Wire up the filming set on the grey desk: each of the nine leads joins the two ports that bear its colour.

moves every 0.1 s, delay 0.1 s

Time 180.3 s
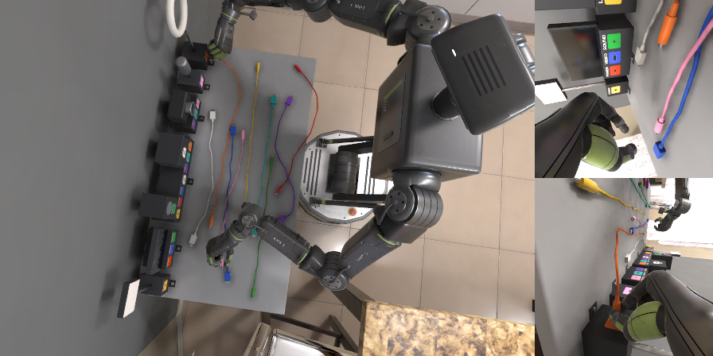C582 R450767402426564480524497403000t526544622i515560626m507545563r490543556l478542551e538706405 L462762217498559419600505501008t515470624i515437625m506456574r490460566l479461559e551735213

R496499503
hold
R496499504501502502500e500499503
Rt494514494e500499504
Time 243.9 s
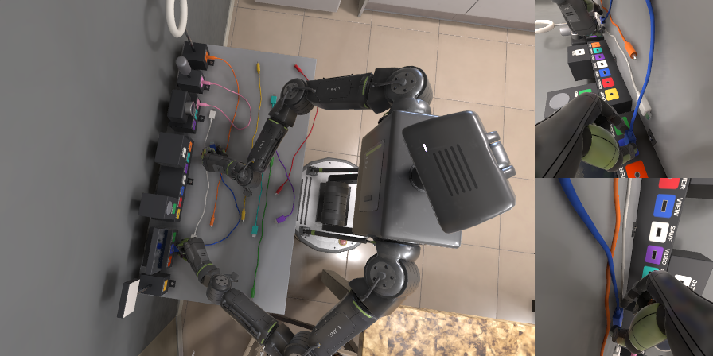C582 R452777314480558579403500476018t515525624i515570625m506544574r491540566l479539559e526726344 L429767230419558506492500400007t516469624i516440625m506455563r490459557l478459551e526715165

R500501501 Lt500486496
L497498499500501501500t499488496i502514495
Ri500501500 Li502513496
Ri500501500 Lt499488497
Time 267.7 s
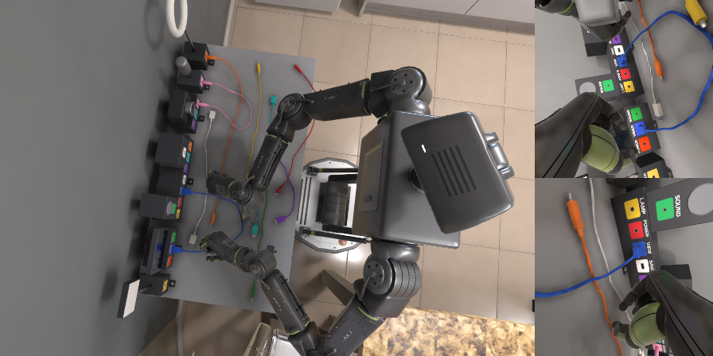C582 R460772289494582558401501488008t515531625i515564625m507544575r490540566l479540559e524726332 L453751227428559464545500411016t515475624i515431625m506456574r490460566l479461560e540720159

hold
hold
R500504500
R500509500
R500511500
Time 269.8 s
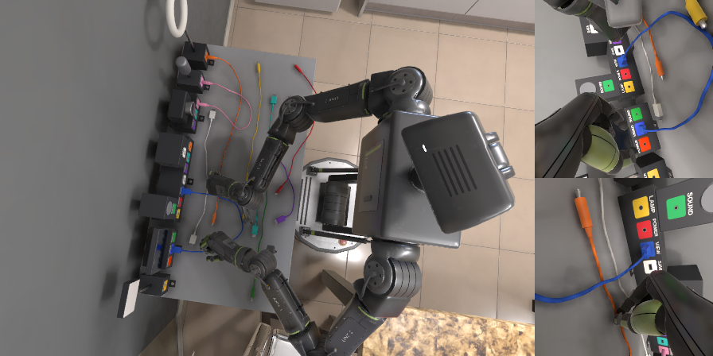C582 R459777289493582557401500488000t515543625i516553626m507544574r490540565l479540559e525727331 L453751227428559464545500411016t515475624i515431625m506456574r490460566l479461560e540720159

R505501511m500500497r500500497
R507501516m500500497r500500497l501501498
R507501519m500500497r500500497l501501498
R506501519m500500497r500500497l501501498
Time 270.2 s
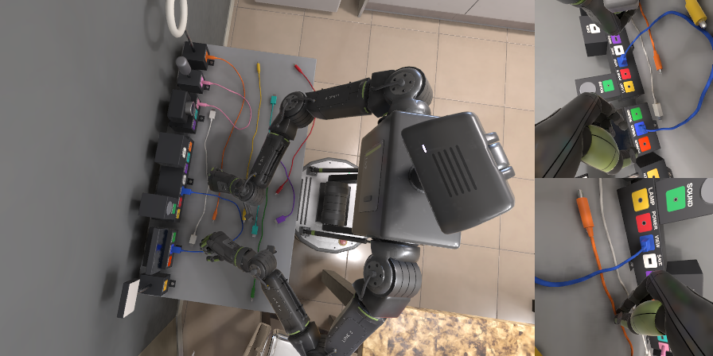C582 R461777294493582557401500488000t515543625i516553626m507544570r490540561l479540556e526728336 L453751227428559464545500411016t515475624i515431625m506456574r490460566l479461560e540720159

R505501514m500500497r500500497l500500498
R504501508m500500497r500501497l500500498
Rm500500497l500500498
Rm500500497r500501498l500501498
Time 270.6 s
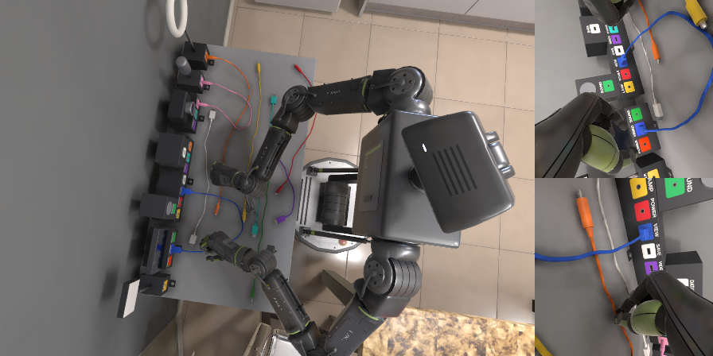C582 R462777297493582557401500488000t515543625i516553626m507544566r490541558l479541553e527729339 L453751227428559464545500411016t515475624i515431625m506456574r490460566l479461560e540720159

Rm500500497
Rm500501498r499501499l500501499
R502501503
R503501506500501499500m500501499r500501499l500500499
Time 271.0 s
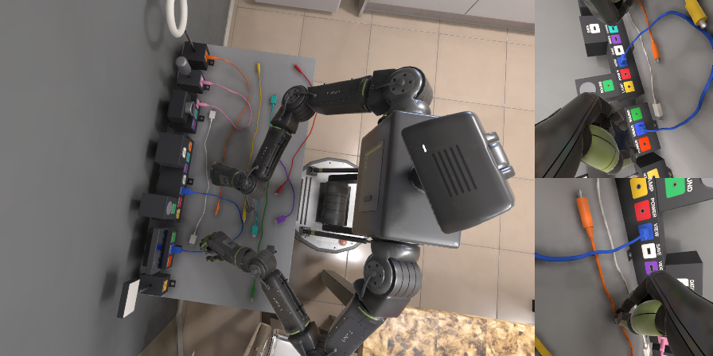C582 R462777297493582557401500488000t515543625i516553626m507545563r490542557l478542551e527729340 L453751227428559464545500411016t515475624i515431625m506456574r490460566l479461560e540720159

R505501510r500501499
R508501517500502500500
R511501523500503500500
R513501526r500501500e507500523
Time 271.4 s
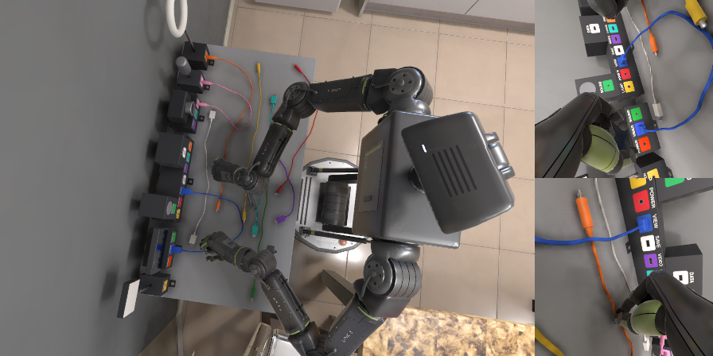C582 R465776303494582557400500491000t515543625i516553626m507545563r490543556l478542551e529730345 L453751227428559464545500411016t515475624i515431625m506456574r490460566l479461560e540720159

R513501527500502499500e507499523
R512501527500503499500e508500522
R512501526500503499500e509501521
R512501526500503499500e510500520
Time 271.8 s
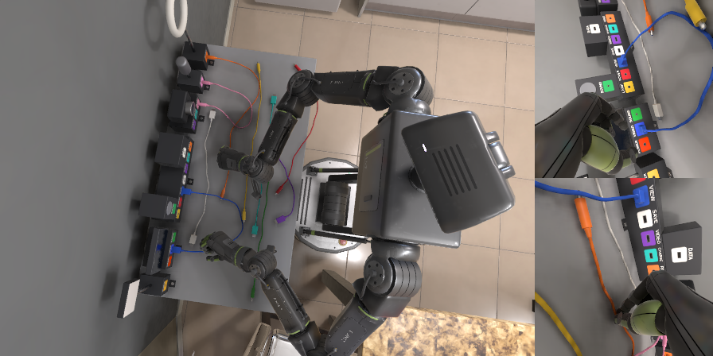C582 R469776313496582557400500494000t515543625i516553626m507545563r490543556l478542551e532729355 L453751227428559464545500411016t515475624i515431625m506456574r490460566l479461560e540720159

R512501525500503499500e510499519
R510501520
R507501514500502500500
hold
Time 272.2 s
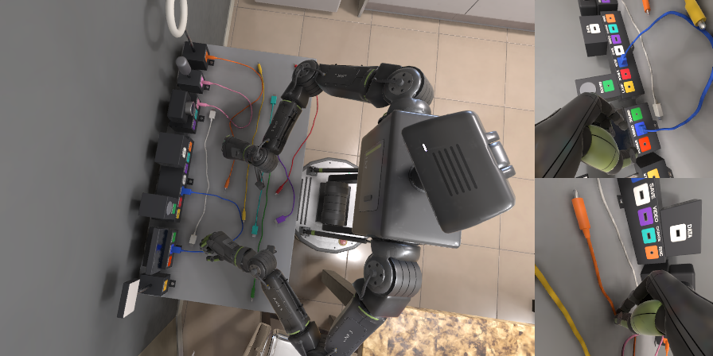C582 R473776321498582557400500497000t515543625i516553626m507545563r490543556l478542551e536729361 L453751227428559464545500411016t515475624i515431625m506456574r490460566l479461560e540720159

R503501504
hold
hold
R502501502
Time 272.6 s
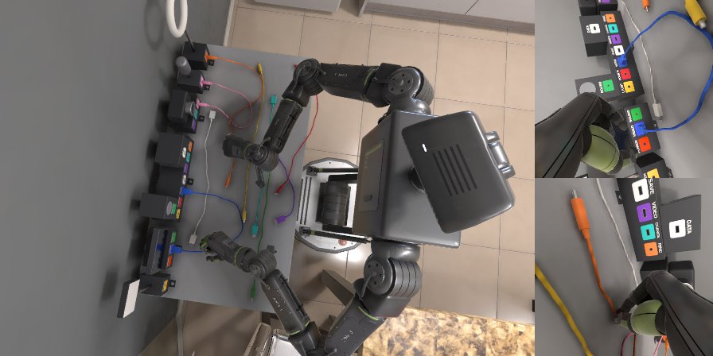C582 R473776321498582557400500497000t515543625i516553626m507545563r490543556l478542551e536729361 L453751227428559464545500411016t515475624i515431625m506456574r490460566l479461560e540720159

hold
Rt501511496 L501498502t500495500i500504500
R502499502t501503498i501494498m500499503r500499502l500499501 L502498505500499500500
R502496502t500490500i499508500m500498507r500499504l501498505 L503498509500498500500i500505500
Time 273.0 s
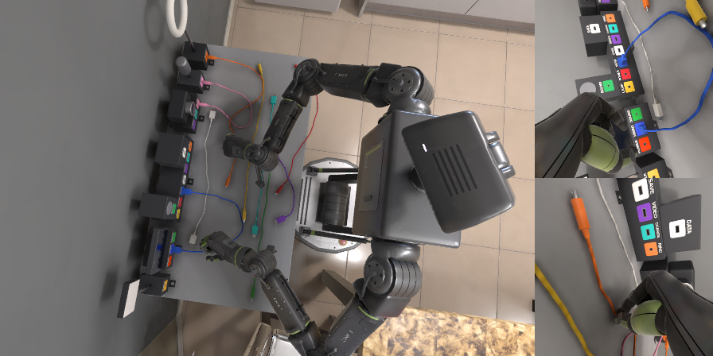C582 R473776321499582557400500497000t515542625i516552626m507545563r490543556l478541551e536729361 L453751228428559463546500411011t515471624i515434625m506456574r490460566l479461560e539721160

R503492502t500481500i498520501m500499507r500496507l500499506 L503498507500498501500t500497499i500503499
R505487501t500481500i499519500m500500506r500498507l501499507 L502498505t500493498i501507498m500500497r500500497l500499498
R509478500500499500500t500488499i499511499m500501504 L503498514500495500500t500499500i500502500m500500499r500500499l501500500
R511470502501498500500i500503499r500501503 L506497527500491500500t500496499i500504499m500500498r500500499l500500499
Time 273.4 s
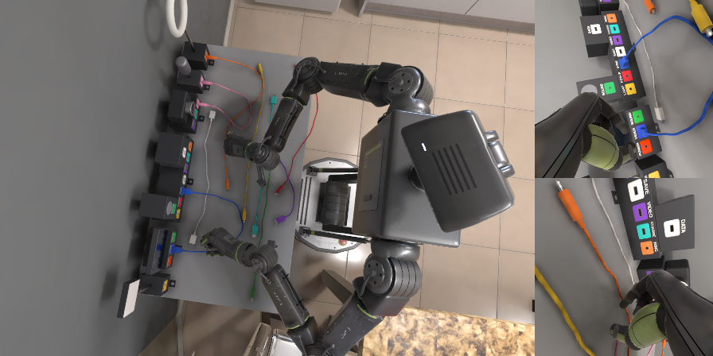C582 R475771321499582557400500497019t515524625i515570626m507544572r490540564l479539559e536728363 L454751232430559460550501413003t516466623i516440624m507456573r490460564l479461559e538725164

R509467509501493500500m499500502r500500502 L508497539500488501500t500496499i500504499m500500497r500500497l500500497
R507468518502487500500e505480530 L509497547500485501500t499503501i499497501m500500502r500500501l500500501
R504472524502484501500m500500501 L509497551501483501500m500500502
R501477525502483501500m500500501 L510499551501483501500r500500502l500500502
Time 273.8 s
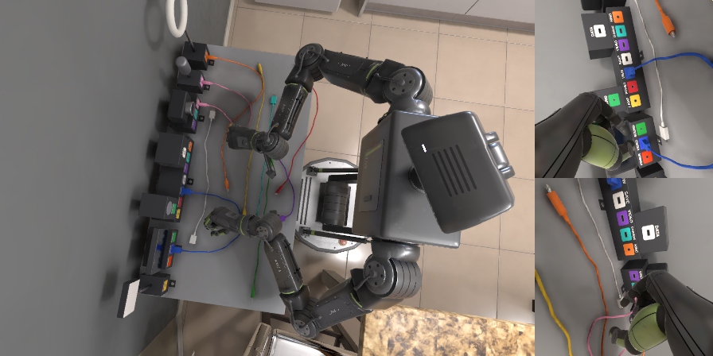C582 R478758328488581558402500480020t515522624i515571625m506544574r490540566l479539559e538721374 L458749249439559447567503426006t515468624i515438625m507456573r490460565l479461559e530740188

R500479526503482501500 L510503550500483501500t500502500i500499500m500500501r500500501
R500480526503481501500 L510507550500484501500e491510570
R499482525502481501500 L510510549501484501500e495504566
R499484525502482502500 L510513547501484501500e499500565
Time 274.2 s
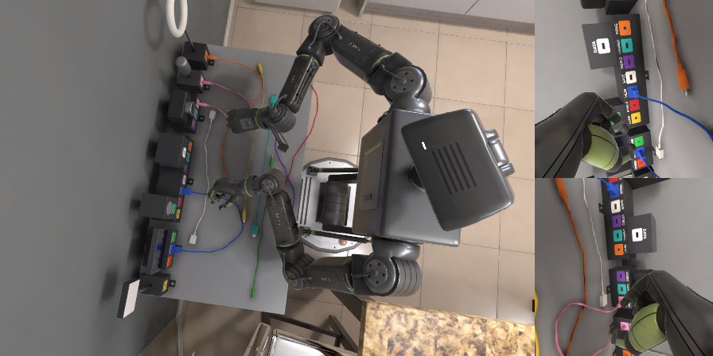C582 R476750339471578556411500454020t515522624i515571625m506544574r490540566l479539559e549710390 L462752271454559434583504445008t515470624i515437625m507456574r490460566l478461559e527745218

R499486526502482502500 L509516545501485501500e498493558
R499487526502482502500 L508518540501486501500e492485549
R499488526502481502500 L506522527501490501500e489484532
R499490524502482502500 L503524512501495501500e491489514
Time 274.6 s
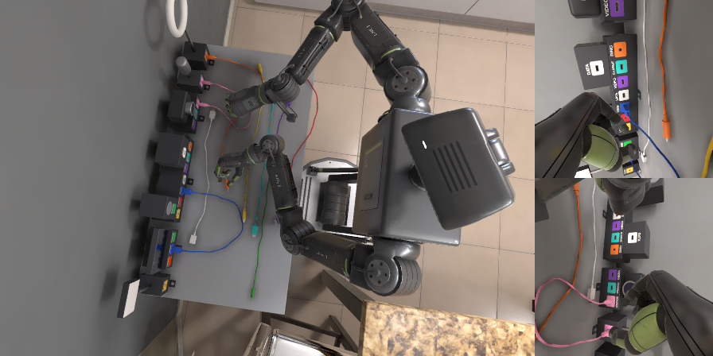C582 R475744351455575548427500432020t515522624i515571625m506544574r490540566l479539559e563699401 L466760288467559427593506463008t515470624i515437625m507456574r490460566l478461559e525740239

R499491521502484502500 L501520503501498500500e494494504
R499492516501487501500 L501512499e497497501
R499494512501491501500 L501505498e498498500
R500495507500494501500
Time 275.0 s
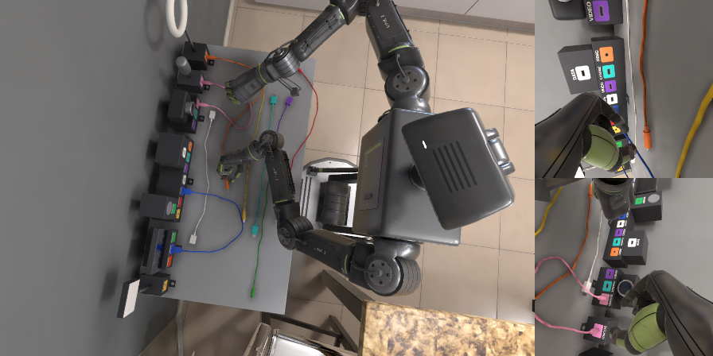C582 R474741358445573540442500419020t515522624i515571625m506544574r490540566l479539559e572692405 L467767289468560427593507464008t515470624i515437625m507456574r490460566l478461559e523738240

R501498503
hold
hold
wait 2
R500499497 L501499497
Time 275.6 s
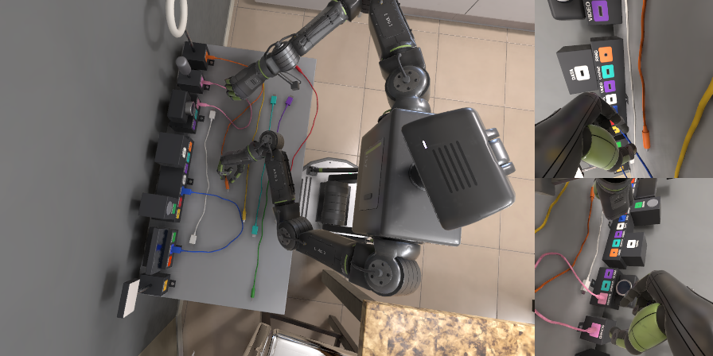C582 R474741359444573538444500417020t515522624i515571625m506544574r490540566l479539559e574691405 L466767289468560427593506464008t515470624i515437625m507456574r490460566l478461559e523738240

hold
hold
L500499499
hold
hold
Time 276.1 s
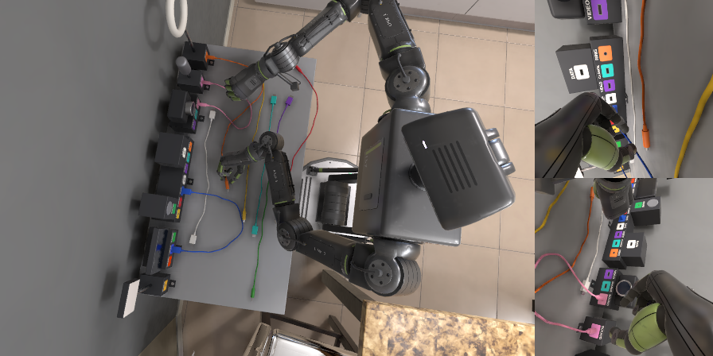C582 R474741359444573538444500417020t515522624i515571625m506544574r490540566l479539559e573691405 L466767288468560427593506464008t515470624i515437625m507456574r490460566l478461559e523738239

L501499499500498500500
L500499498500496500500e497496505
L499500498500494500500e493492508
L499501497500492500500e492489510
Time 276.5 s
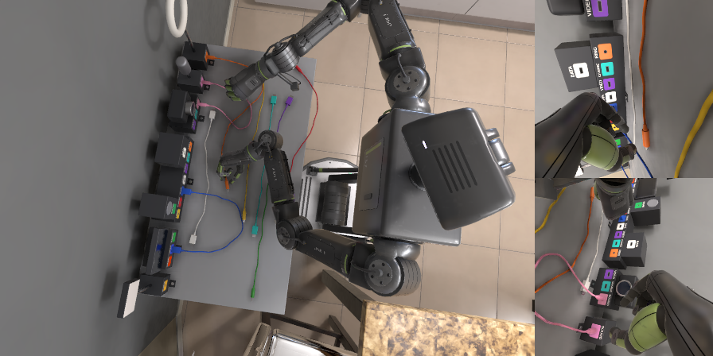C582 R474741359444573538444500417020t515522624i515571625m506544574r490540566l479539559e573691405 L466767288472560425595506469008t515470624i515437625m507456574r490460566l478461559e521737241

L499500497500490500500e493488512
L499500498500490500500e493488514
L498501498500490500500e494487514
L498500497501490500500e495487513
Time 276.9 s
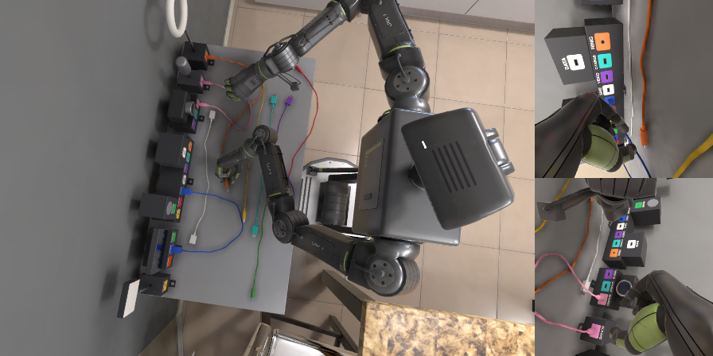C582 R474741359444573538444500417020t515522624i515571625m506544574r490540566l479539559e573691405 L466768287483560422598506483008t515470624i515437625m507456574r490460566l478461559e518732246

L499500497501490500500e495487513
L499501497500491500500
L499500497500492500500e497489513
L500500498501494500500
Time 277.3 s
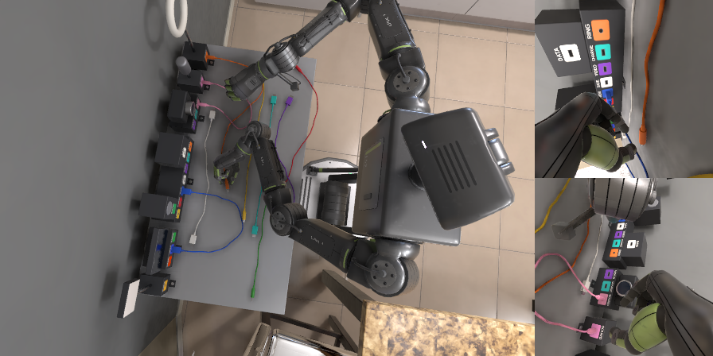C582 R474741359444573538444500417020t515522624i515571625m506544574r490540566l479539559e573691405 L465769286494560420600506497008t515470624i515437625m507456574r490460566l478461559e517727251

L499499498500496501500
hold
hold
hold
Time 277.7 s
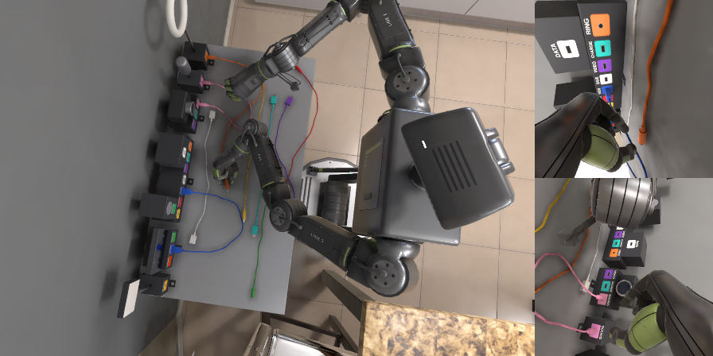C582 R474741359444573538444500417020t515522624i515571625m506544574r490540566l479539559e573691405 L465769286496560420600507501008t515470624i515437625m507456574r490460566l478461559e517726253

L501502499e499497502
L501506499e499496502
L501509499e500497503
L501511499501501500500e502500504
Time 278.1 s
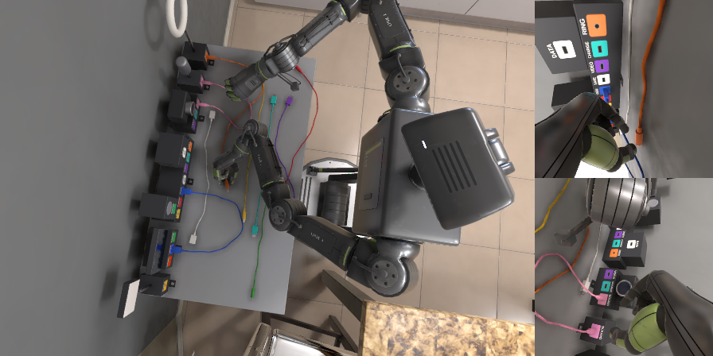C582 R474741359444573538444500417020t515522624i515571625m506544574r490540566l479539559e573691405 L465772286496560420600507500008t515470624i515437625m507456574r490460566l478461559e517725254

L501510498
L501508499
L501504499
L502501499500500500500
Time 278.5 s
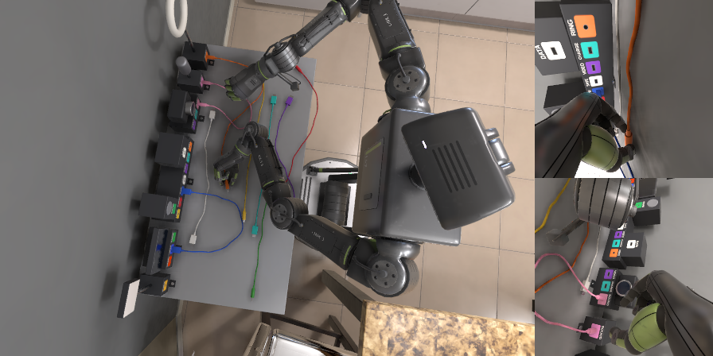C582 R474741359444573538444500417020t515522624i515571625m506544574r490540566l479539559e573691405 L465775286495560420600507500008t513470624i515437625m507456574r490460566l478461559e518726255

Lt503500500i500499500
Lt503501501
Lt502496501i500504501
Li500504500
L501502498t502494500i501506500
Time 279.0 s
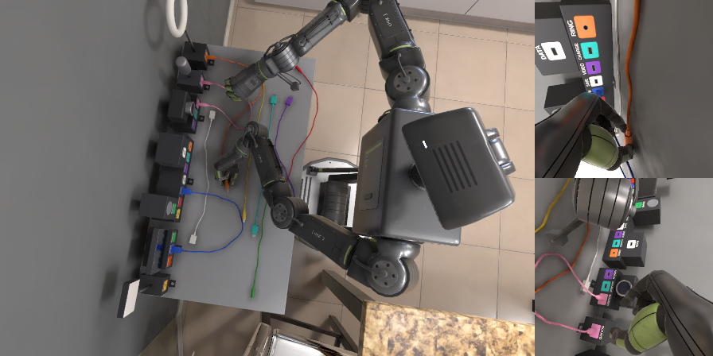C582 R474741359444573538444500417020t515522624i515571625m506544574r490540566l479539559e573691405 L465775286495560420600507499006t513468625i515437626m507456574r490460566l478461559e518726255

Lt502493499i501508499
Lt502493499
Lt501496500i501509499
Lt502497499i502508498
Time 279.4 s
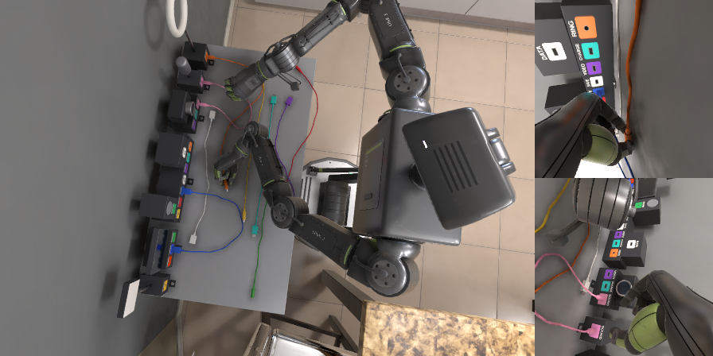C582 R474741359444573538444500417020t515522624i515571625m506544574r490540566l479539559e573691405 L465775286495560420600508499000t513463625i515440627m507456574r490460566l478461559e518725255

Lt502492497i502512496m500500498r500500498l501500498
Lt503488495i503515494m500500497r500500497
L502499498t502489496m500500497r500500497l501500497
L502494498t502489497i503516495m500500497r500500497
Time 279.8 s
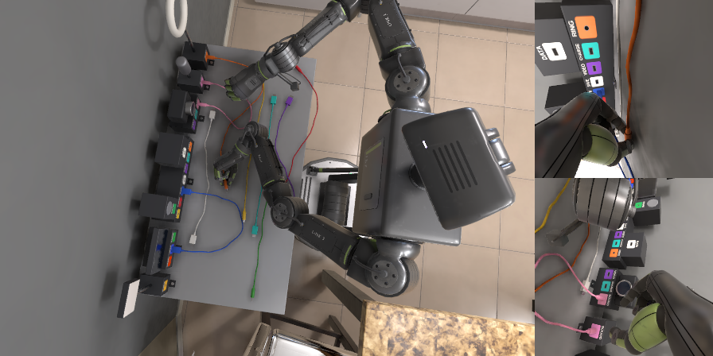C582 R474741359444573538444500417020t515522624i515571625m506544574r490540566l479539559e573691405 L464775286495560420600507499000t514463624i516441626m507456571r490460563l479461557e518726255

L501485500i502514495m500500497r500500497l501500498
L501479502t502491498i501509497m500500497r500500497l500500498
L501481502t502493498i501506498m500500497r500500497l500500498
L500487501t502492498i501505499m500500497r500499498l500499498e494491502
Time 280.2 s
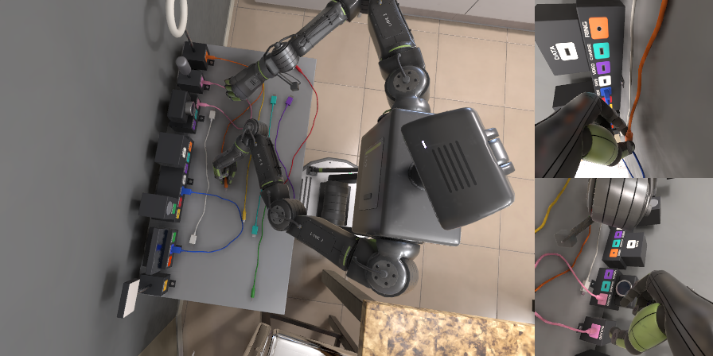C582 R474741359444573538444500417020t515522624i515571625m506544574r490540566l479539559e573691405 L465768287495560420600507499000t514464625i516442626m507456568r490460560l479461554e515724253

L500493500
Lr499498500l500499500
hold
hold
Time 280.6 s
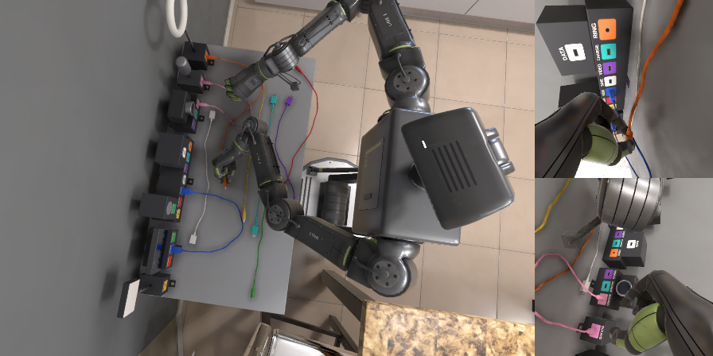C582 R474741359444573538444500417020t515522624i515571625m506544574r490540566l479539559e573691405 L465767287495560420600507499000t514464625i516441627m507456566r490458559l479459554e514722253

L501495500500502500500
L500490501500504500500
L499485503500508500500
L498483506500511500500
L497483507500515500500
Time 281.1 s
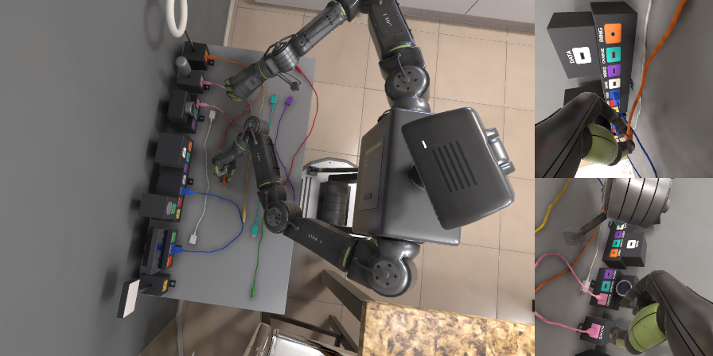C582 R474741359444573538444500417020t515522624i515571625m506544574r490540566l479539559e573691405 L464762289489560421599507491000t514464625i516441627m507456566r490458559l478459554e512721250

L496485508500517500500
L496486508501518500500i501508498m500500501
L496487509501519500500
L497489509500519500500
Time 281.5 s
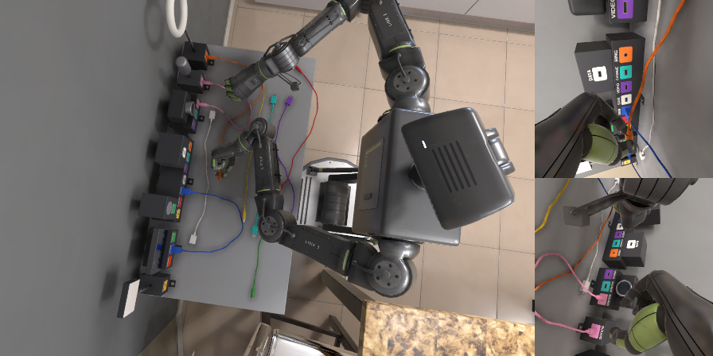C582 R474741359444573538444500417020t515522624i515571625m506544574r490540566l479539559e573691405 L462756293469560426594507466000t514464625i516441627m507456566r490458559l478459554e507720242

L496489509500519500500
L496489508501519500500e490491483
L496491507501519500500e490491482
L496493507500519500500e492492482
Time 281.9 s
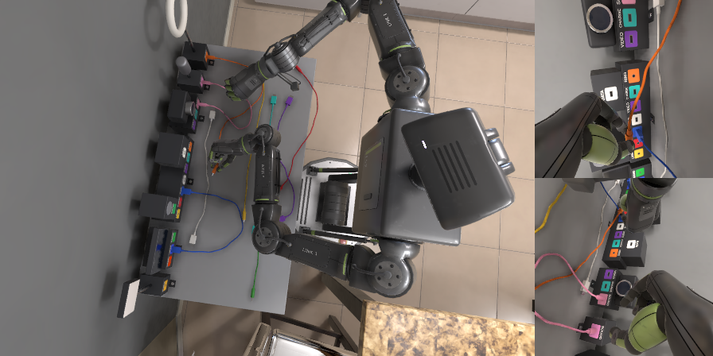C582 R474741359444573538444500417020t515522624i515571625m506544574r490540566l479539559e573691405 L459752297449560438580506441000t514464625i516442627m507456567r490458559l478459554e503717234

L496494508500519500500e493493482
L496495508501519500500e494493482
L496497507501518500500e494493481
L495498507501518500500
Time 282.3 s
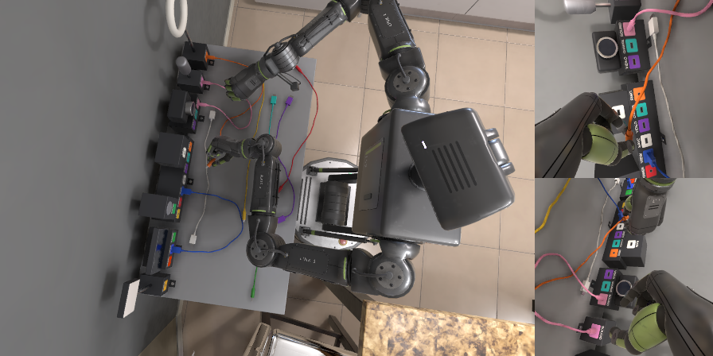C582 R474741359444573538444500417020t515522624i515571625m506544574r490540566l479539559e573691405 L457750302434559455560506420000t514464625i516442627m507456567r490458559l478459554e500714226

L495499507501519500500
L495500507501519500500
L495502507500519500500
L495503506500519500500
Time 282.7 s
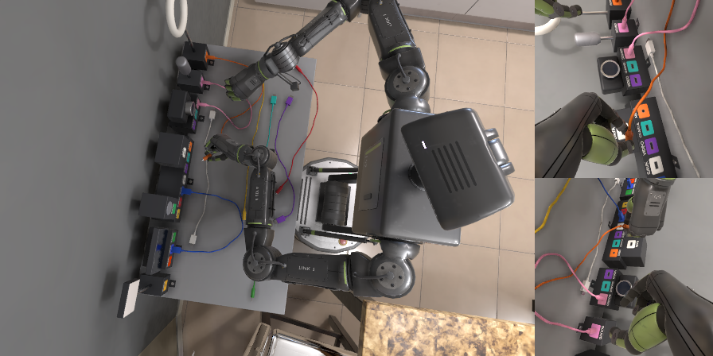C582 R474741359444573538444500417020t515522624i515571625m506544574r490540566l479539559e573691405 L454751306424559475536506407000t514464625i516442627m507456567r490458559l478459554e499711218

L495503506501519501500
L495504507501518500500t502491497i501509497m500500499e497490487
L494505507501518500500t502492497i501507497e497490491
L494505506501518500500e497490492
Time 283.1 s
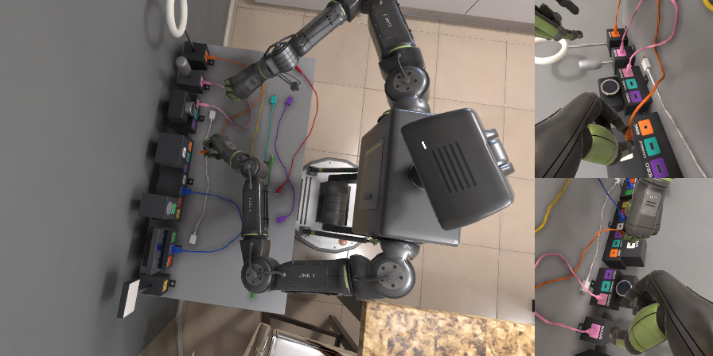C582 R474741359444573538444500417020t515522624i515571625m506544574r490540566l479539559e573691405 L451753311419559496509506401000t514464625i516442626m507456566r490458559l478459554e498707213

L494506505501517500500t502491497i501508497r500500499
L494507506501515500500t502492498i501507498l500500499
L494509505501514500500t502493498i500506498
L494516504500511500500
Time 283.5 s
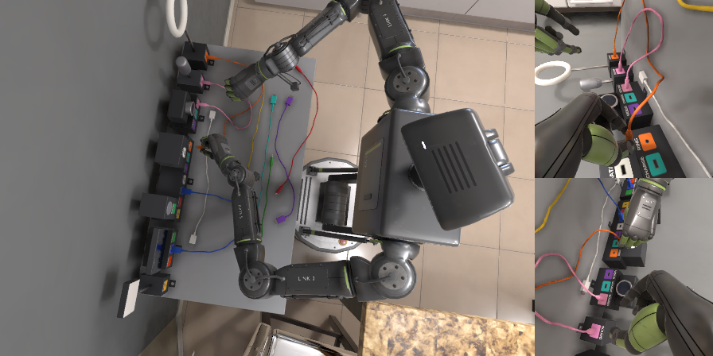C582 R474741359444573538444500417020t515522624i515571625m506544574r490540566l479539559e573691405 L449757314421559516484506401000t514464624i516442626m507456566r490458558l478459553e497705211

L493520502500507500500m500500501r500500501l501500501
L495518501501504500500
L497513500
L499506499
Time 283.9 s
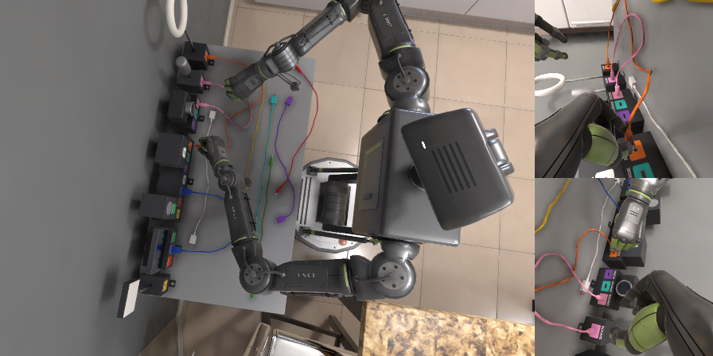C582 R474741359444573538444500417020t515522624i515571625m506544574r490540566l479539559e573691405 L446765316423559524475506403000t515464624i516442626m507456567r490458559l479459554e498709214

hold
hold
hold
hold
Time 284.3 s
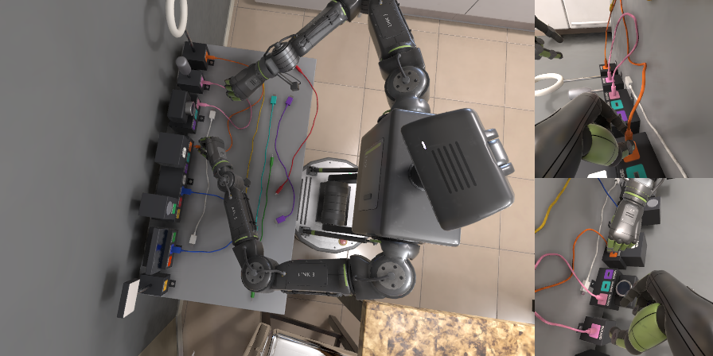C582 R474741359444573538444500417020t515522624i515571625m506544574r490540566l479539559e573691405 L445766316423559524475507403000t515464624i516442626m507456567r490458559l479459554e498709214

hold
hold
hold
hold
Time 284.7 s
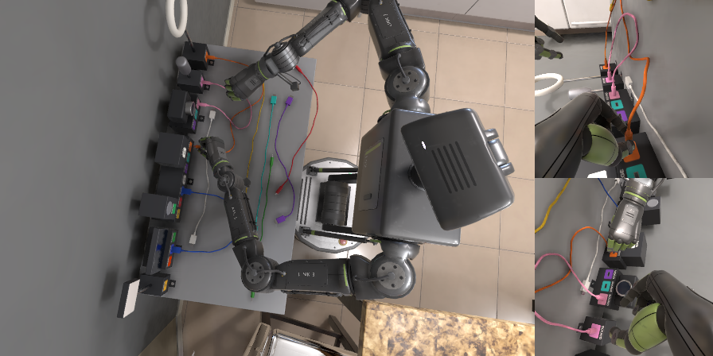C582 R474741359444573538444500417020t515522624i515571625m506544574r490540566l479539559e573691405 L445766316423559524475507403000t515464624i516442626m507456567r490458559l479459554e498709214

hold
hold
hold
L498500498497500501500t501490497i502510497m500500499r500500499l500500499
L494500498495500503500t501489497m500499498r500499498
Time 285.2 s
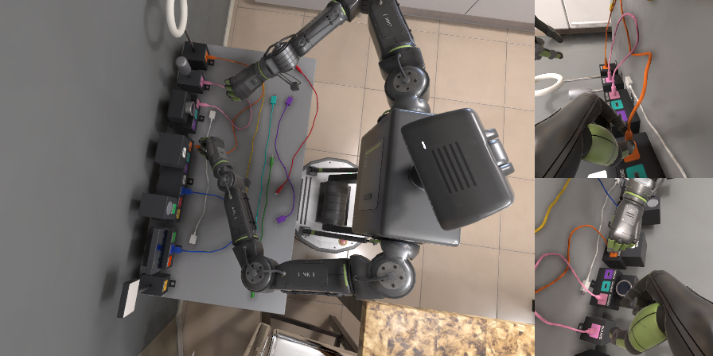C582 R474741359444573538444500417020t515522624i515571625m506544574r490540566l479539559e573691405 L445766316423559524475506403000t515464624i516442626m507456567r490458559l479459554e498708215

L494499499m500500497l500499498
L496499499i501510497m500499498r500499498
Lm500500498
L500498499l500500499
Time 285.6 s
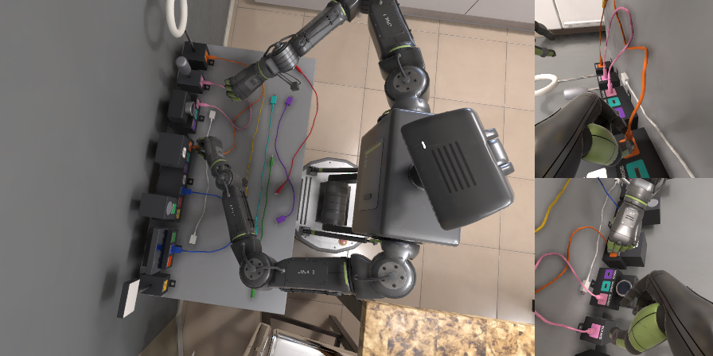C582 R474741359444573538444500417020t515522624i515571625m506544574r490540566l479539559e573691405 L443766316421558521475501403000t514463624i516442626m507455564r490457557l478458552e497707216

hold
hold
L500500499500497500500t502487496i502512496r500500499
L500500499500495500500i502513496
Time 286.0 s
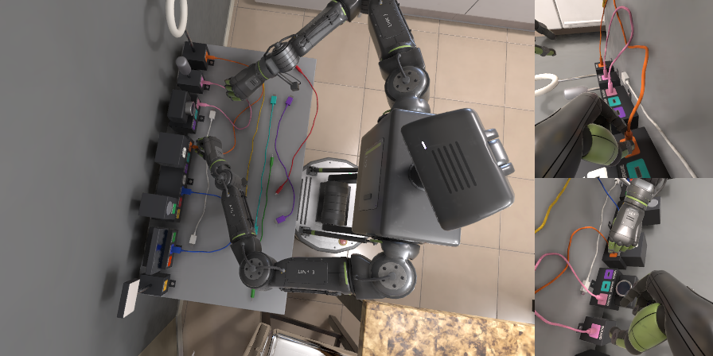C582 R474741359444573538444500417020t515522624i515571625m506544574r490540566l479539559e573691405 L443766316421558521475501403000t514464624i516442626m507455563r490457557l478459551e497707216

L497500499499497501500t502486496
L494499498
L492498497498500501500t503485495i503514495
L490498497498500502500t503482493i503517493
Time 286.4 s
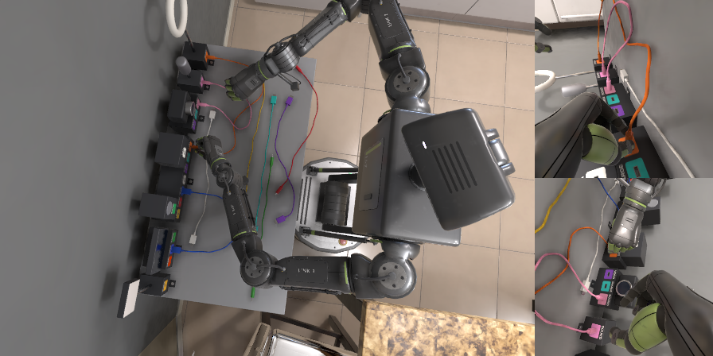C582 R474741359444573538444500417020t515522624i515571625m506544574r490540566l479539559e573691405 L442766316420558518479500402000t514463625i516442626m507455563r490457556l478459551e497707218

L490497497498500502500t502480492i503519492
L490498497t502478491i503522491
L489498496499500501500t502476490i504524490
L488499496t502474488i504527488
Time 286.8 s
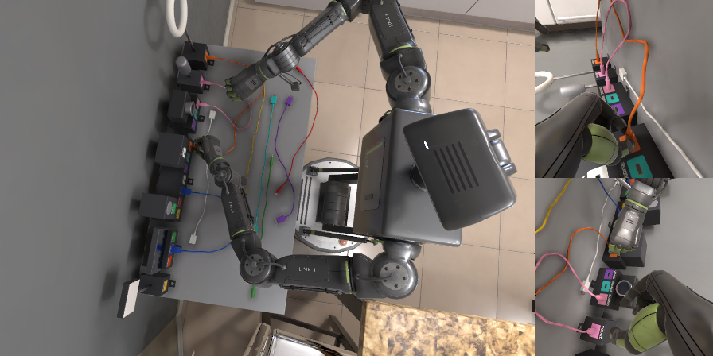C582 R474741359444573538444500417020t515522624i515571625m506544574r490540566l479539559e573691405 L441766316420557517477498403000t515462624i516442626m507455563r490457556l478459551e497705219

L487498496498499502500
L487498495t502475489i505528487
L486498495
hold
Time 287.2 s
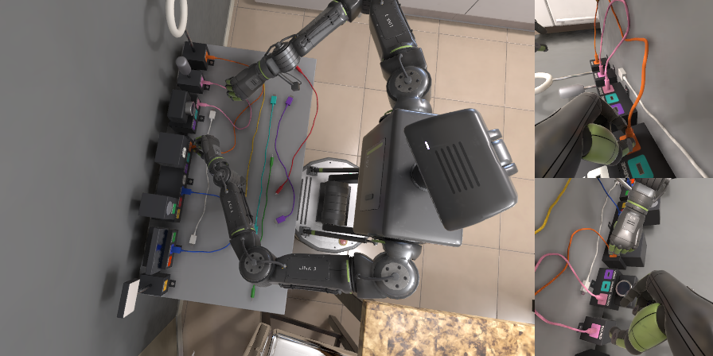C582 R475741359444573538444500417020t515522624i515571625m506544574r490540566l479539559e573691405 L440766316420557517476496403000t517461624i517441626m507455563r490457556l478459551e496704220

hold
L488500496501498501500
L493500497503497500500
L497501497503497499500
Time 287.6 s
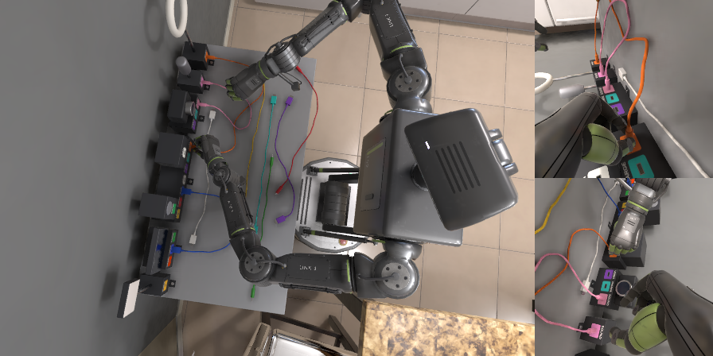C582 R475741359444573538444500417020t515522624i515571625m506544574r490540566l479539559e573691405 L440766316420557518477498403000t517461624i517441626m507455563r490457556l478459551e497706219

L498501498502498500500
hold
hold
hold
